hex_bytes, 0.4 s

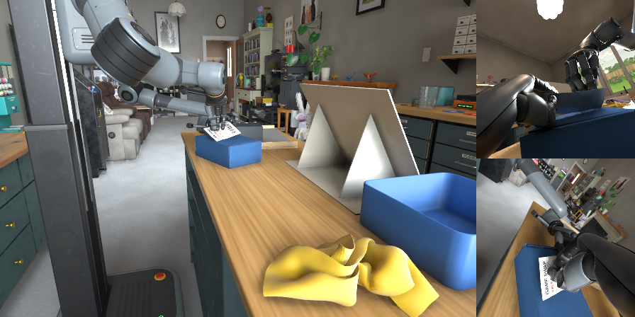R -84 176 1018, 1 98 18, 3 -18 98, 0, tips 15 46 121, 24 51 125, 6 50 124, -13 52 121. L -46 209 1103, 32 44 -84, -48 84 25, 15, tips 26 -71 104, 29 -102 125, 6 -104 125, -13 -40 66. Base. Camera 1096, 0 27 96, 100 1 0

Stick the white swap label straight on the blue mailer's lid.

82580F8E9800800800FFF80080080080080080080080080080080080080C82681873F7C87DFD6C800800800800800800800800800800800800800800800
